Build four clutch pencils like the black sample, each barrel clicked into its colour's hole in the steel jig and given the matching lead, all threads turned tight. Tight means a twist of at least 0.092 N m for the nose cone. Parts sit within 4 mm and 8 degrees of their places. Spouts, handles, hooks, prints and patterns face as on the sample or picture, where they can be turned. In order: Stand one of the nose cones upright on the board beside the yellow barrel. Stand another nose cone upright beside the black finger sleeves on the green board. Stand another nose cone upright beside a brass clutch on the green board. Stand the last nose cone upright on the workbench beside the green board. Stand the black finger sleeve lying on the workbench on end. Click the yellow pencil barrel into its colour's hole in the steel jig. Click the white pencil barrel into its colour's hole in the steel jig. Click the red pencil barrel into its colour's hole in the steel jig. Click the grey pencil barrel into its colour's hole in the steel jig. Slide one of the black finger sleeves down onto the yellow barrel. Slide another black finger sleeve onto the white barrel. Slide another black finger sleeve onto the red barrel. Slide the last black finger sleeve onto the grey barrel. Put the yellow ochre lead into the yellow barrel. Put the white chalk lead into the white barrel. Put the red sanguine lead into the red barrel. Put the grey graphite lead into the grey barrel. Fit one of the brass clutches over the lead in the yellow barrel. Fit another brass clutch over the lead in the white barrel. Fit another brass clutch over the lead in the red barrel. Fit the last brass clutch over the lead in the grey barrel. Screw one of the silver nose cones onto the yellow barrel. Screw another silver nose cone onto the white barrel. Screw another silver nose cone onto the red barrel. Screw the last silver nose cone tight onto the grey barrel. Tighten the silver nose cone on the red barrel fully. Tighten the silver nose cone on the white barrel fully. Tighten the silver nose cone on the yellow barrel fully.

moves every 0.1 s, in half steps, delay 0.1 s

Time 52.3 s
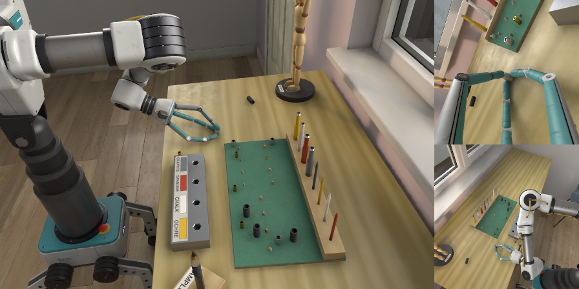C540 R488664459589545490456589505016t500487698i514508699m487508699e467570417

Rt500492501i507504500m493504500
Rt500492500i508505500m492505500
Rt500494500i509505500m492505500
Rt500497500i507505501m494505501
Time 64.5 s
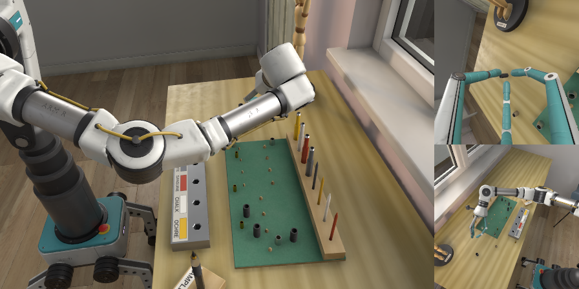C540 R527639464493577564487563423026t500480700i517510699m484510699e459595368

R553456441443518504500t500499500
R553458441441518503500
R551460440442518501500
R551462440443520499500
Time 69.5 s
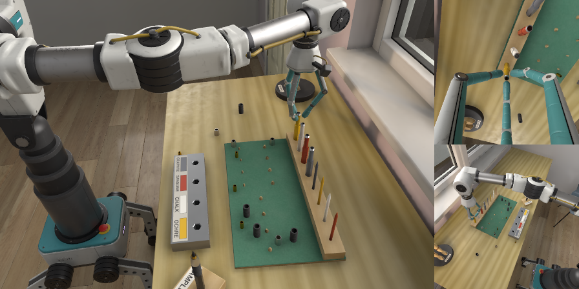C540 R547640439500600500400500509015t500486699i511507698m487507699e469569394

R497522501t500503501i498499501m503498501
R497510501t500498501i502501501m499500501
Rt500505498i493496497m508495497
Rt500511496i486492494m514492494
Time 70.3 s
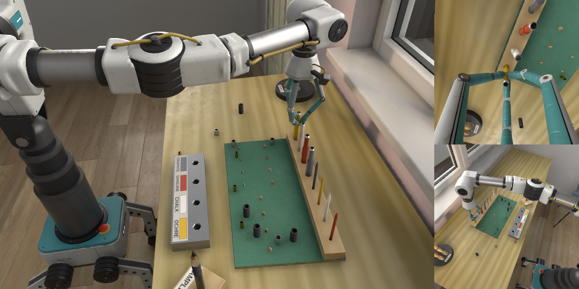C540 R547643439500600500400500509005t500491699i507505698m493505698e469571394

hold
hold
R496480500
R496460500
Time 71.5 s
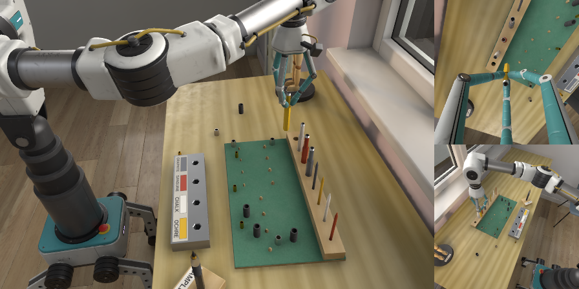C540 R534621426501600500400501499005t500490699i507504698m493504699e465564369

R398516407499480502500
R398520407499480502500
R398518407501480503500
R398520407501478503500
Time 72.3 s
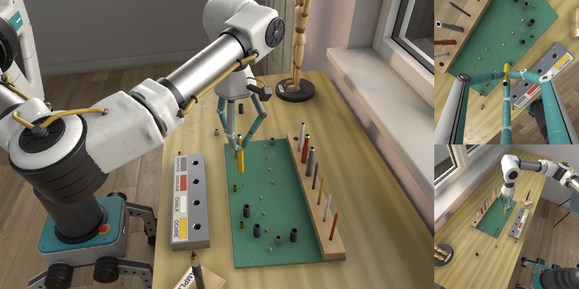C540 R501628394501600500403501476005t500490699i507504698m492504699e441570329

R398520407499480502500
R400518408499480502500
R406518413499480502500
R414516421499482502500
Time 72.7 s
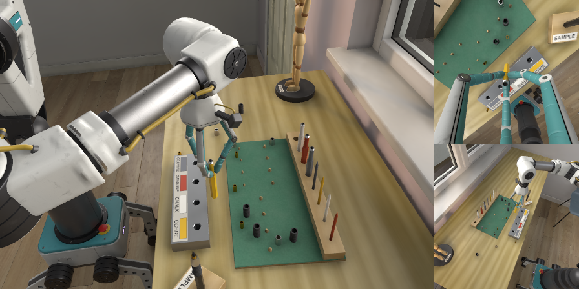C540 R485631378501600500406501465005t500490699i507504698m492504699e423570315

R430512438499486502500
R448508455499490502500
R468504474
hold
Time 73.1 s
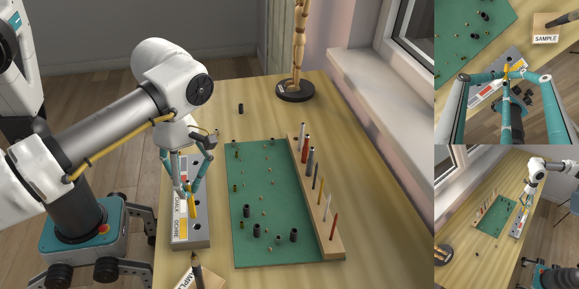C540 R475634369501600500409500459005t500490699i507504698m492504699e411569309

hold
Ri489490495
hold
hold
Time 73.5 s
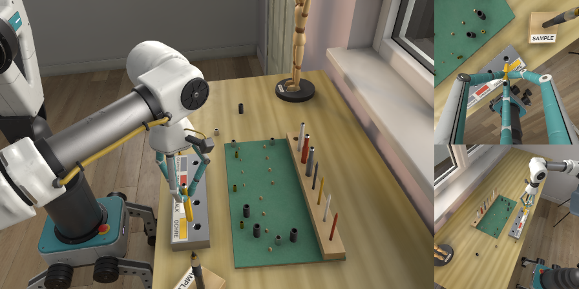C540 R475634369500600500409500459005t500490699i507504698m492504698e410569308

R508498497500508500500
R516502490500516500500
R519506487500520500500
R519510487500520500500
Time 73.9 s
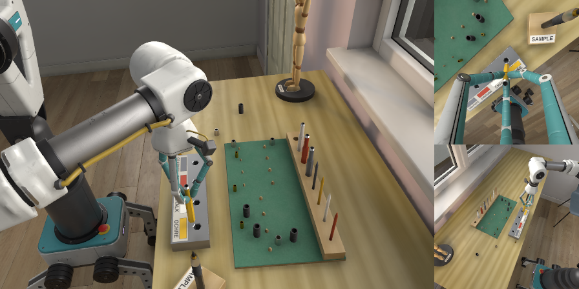C540 R477634367500600500406500465005t500490699i507504698m492504698e411569309

R512512493
R505514498
R500516500
R497516501
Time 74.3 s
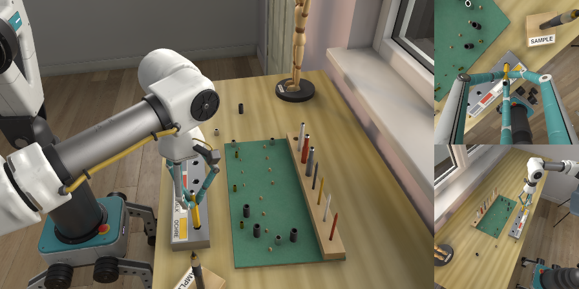C540 R479637366500600500405500470005t500490699i507504698m492504698e411570309

R497512501
hold
hold
hold
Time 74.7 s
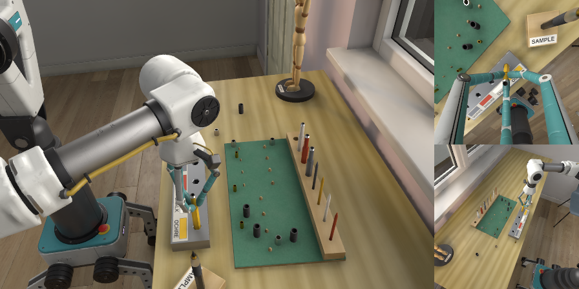C540 R479639366500600500405500470005t500490699i507504698m492504698e411570309

hold
R497506501t500513495i487489493
R497516501m513490494
R496522500500502500500
R496524500
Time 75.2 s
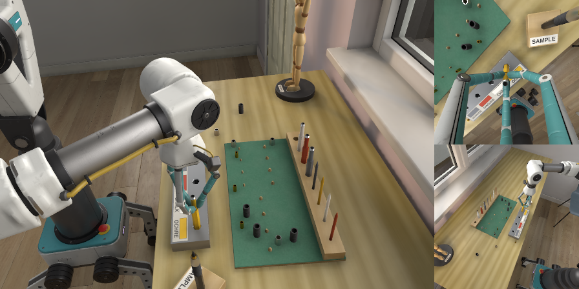C540 R478641366500600500405500470004t500490699i507504698m492503698e411571309

R496528500i488489494
R497528501
R496528503
R497530501
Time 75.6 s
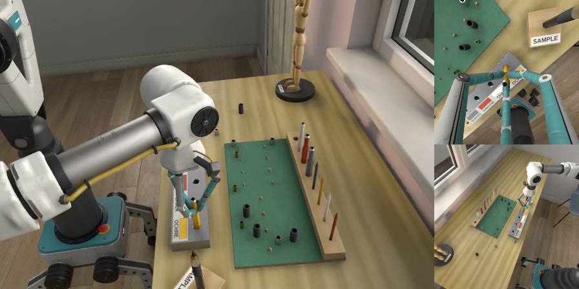C540 R478643366501600500404501471004t500489699i506503698m493503698e410571309

R497528501i486492494m515493494
hold
hold
R498510499t500510497i489493496m511493496
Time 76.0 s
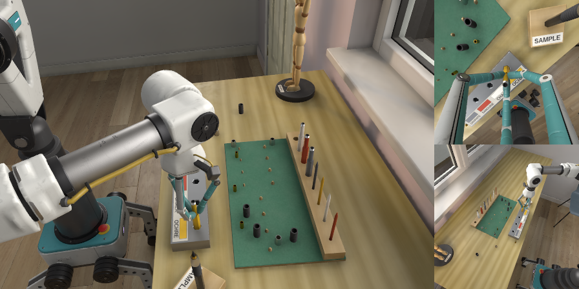C540 R478645366500600500404500471004t500490698i506504697m493504698e410572309

R498506499t500503499i496497499m504497499
R498502499t500499500i501500500m499500500
R497496501
R497480501t500499500i501500500
R499458502t500499500i501500500m499500500
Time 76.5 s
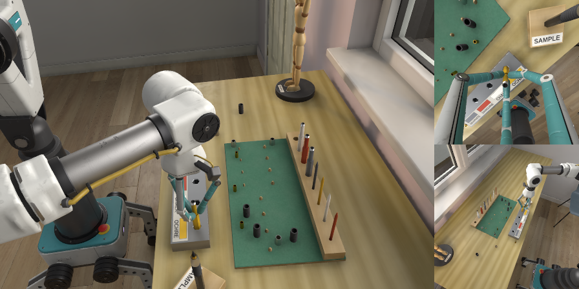C540 R478645366500600500404500471008t500488699i508505698m491505698e410572309

R500428504t500495500i505503500m496503500e504482502
R508406511t500492500i508504501m492505501e512478503
R531404533500506500500i508504502m492505501
R558418554500510500500t500497501m495503501
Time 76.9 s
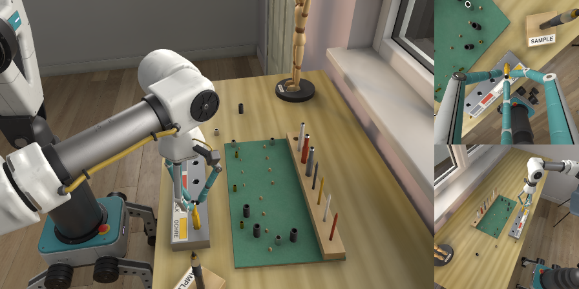C540 R480632367500600500404500472024t500480699i515509699m484509699e413569310

R581442576500514500500t500499501i503501501
R594464587500516500500
R598482591500518500500i501501500
R601494595500520500500
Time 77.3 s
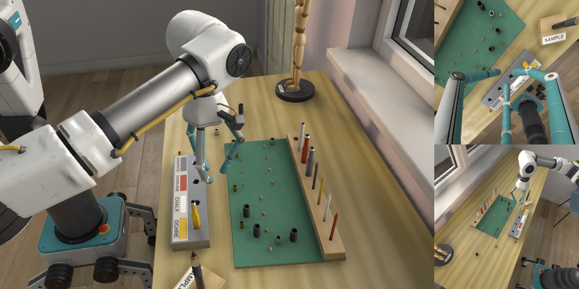C540 R494625380500600500402500480028t500480700i517510700m482510699e431569321

R602502593498520499500
R602508593499518497500
R600510592499518497500
R600512592499518497500
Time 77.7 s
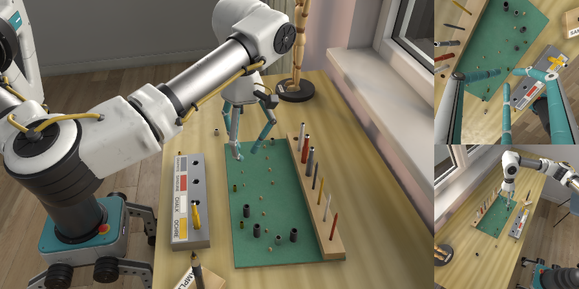C540 R512626395499600500400499491028t500480700i517510700m482510699e447570337

R600514592499518497500
R600516592501518498500
R600516592501518498500
R598514591501518498500
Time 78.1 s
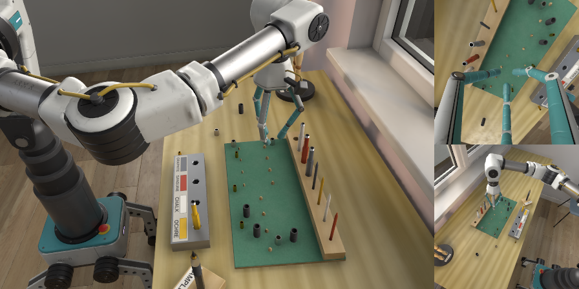C540 R529629410499600500400499501028t500480700i517510700m482510699e460570356

R594512587499518497500
R586512579499516497500
R567510563499512497500
R549506546499510497500
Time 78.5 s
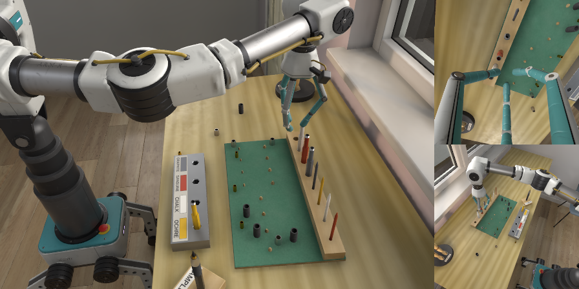C540 R544632423498600500401498511028t500480700i517510700m482510699e467568379

R526502528
hold
hold
hold
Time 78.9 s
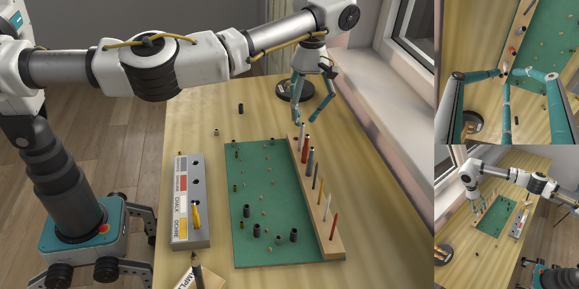C540 R548632427499600500401499513028t500480700i517510700m482510699e468567385

hold
R497510501t500503500i497498500m502499500
R497522501t500505500i496497500m504498500
R497540501t500505500i496497500
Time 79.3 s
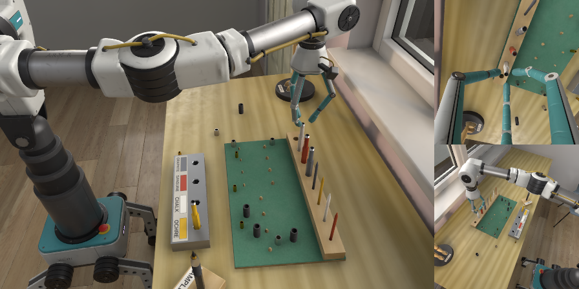C540 R548634427500600500401500513023t500482700i515509700m484509699e468568385

R499548502t500505500i495497500m504498500
R496546503t500505500i495498500m504498500
R496536503t500504500i496498500m503498500
R496522503m503498500
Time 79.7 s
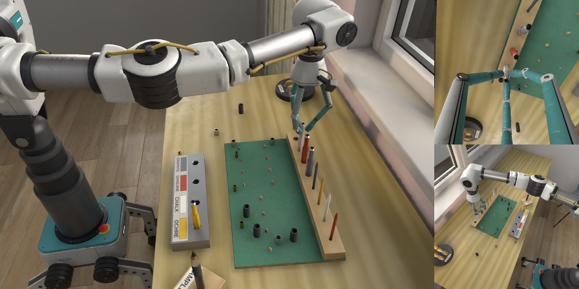C540 R548642427500600500401500513011t500489700i510506700m489507699e468572385

Rt500504499i495497498m504497499
R496502503t500501500i500499500m501499500
Rt500503499i496498499m503498499
Rt500507498i492495497m508496497
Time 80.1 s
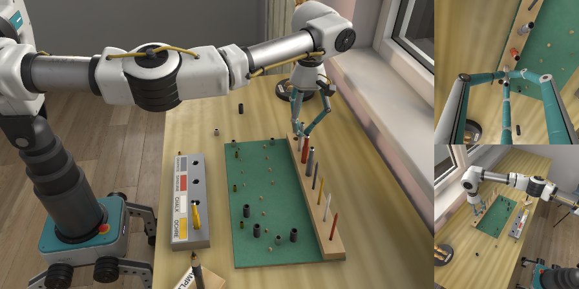C540 R548643427500600500401500513008t500490700i509505699m490506699e468572386

Rt500508497i490495496m509495496
Rt500506498i492496497m507496497
Rt500503499i495498498m505497498
Ri496498499m504497499
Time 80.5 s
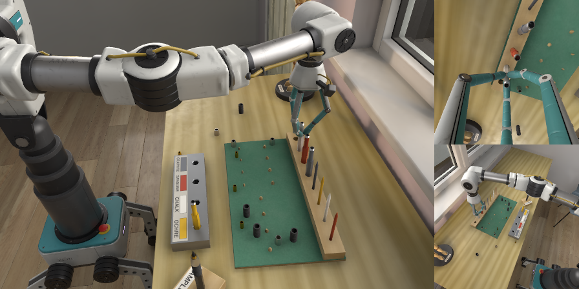C540 R548643427500600500401500513006t500491699i508504699m490506699e468572386

Rt500502499i496499499m504498499
R497488501t500506498i491496497m509495497
R497470501t500510496i486493494m515491494
R494438499i485492493
R490406498501498498500t500510496m515491493
R472390489501494498500i486493494
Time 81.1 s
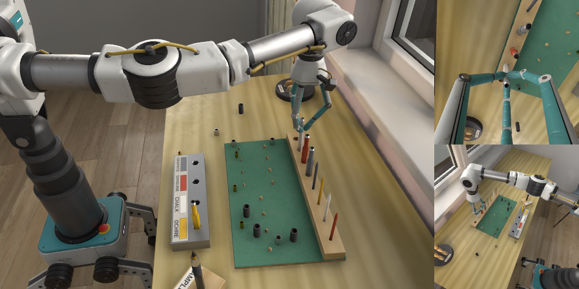C540 R548636427500600500401500513005t500492698i507504698m491506699e468569385

R446390474500488500500
R416416458500480500500
R392454442500474500500
R376492434499470502500
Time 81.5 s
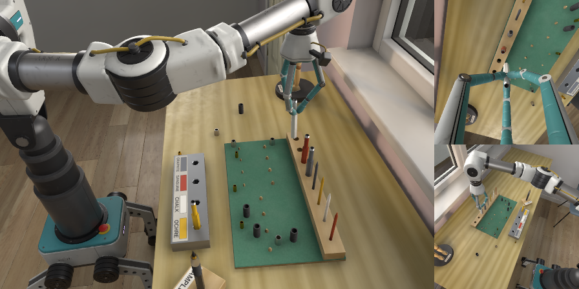C540 R537621421501600500400501504004t500492698i507504698m491506699e465565369

R369514431499470502500
R368522433499470502500t500509497i486494495
R365526434499470502500
R368528433499468502500
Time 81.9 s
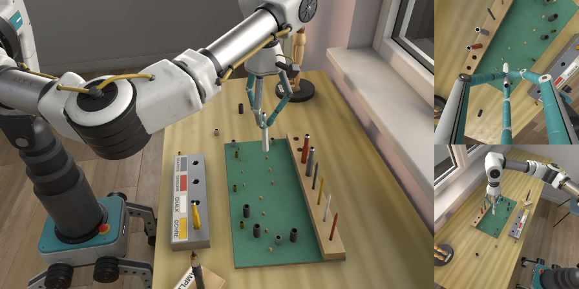C540 R516624409502600500401502486005t500492698i507504699m491506699e454569346

R368528433500468504500e418514392
R368528433500468504500
R368526433501470503500i485495494
R372526434499470502500
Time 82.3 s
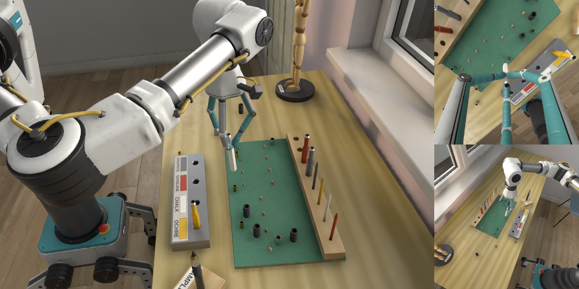C540 R495629398501600500405501469005t500492698i507504699m491506699e440571329

R379524438499472502500
R396520448499474502500
R417516460499480502500
R444510473499486502500
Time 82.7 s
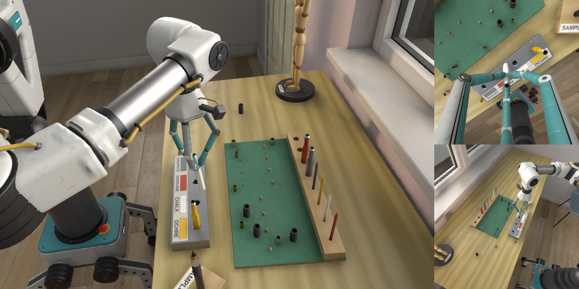C540 R477633388501600500411501455005t500492698i506505699m491506699e425572317

R468504487
hold
hold
hold
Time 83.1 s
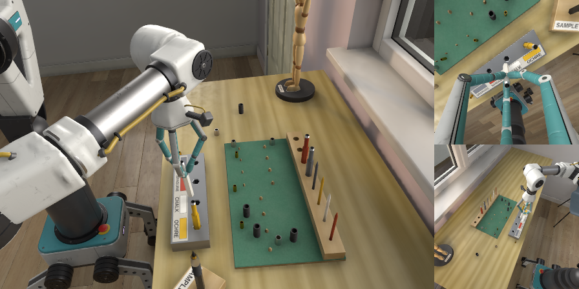C540 R473634386501600500412500452005t500492698i506505699m490506699e422571315

hold
R507500494
R515502487
R518506484
R516508485
